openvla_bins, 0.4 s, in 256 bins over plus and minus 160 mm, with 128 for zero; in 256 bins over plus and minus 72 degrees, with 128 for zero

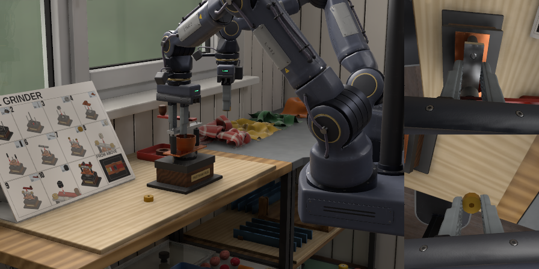R 71 -84 1864, 0 98 21, 12 -21 97, 22. L -63 -15 1698, -1 98 21, -83 -13 54, 21. Base. Camera 520, 0 -98 -22

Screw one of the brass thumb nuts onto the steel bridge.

128 128 128 128 126 127 0 128 128 128 128 128 128 1 128 128 128
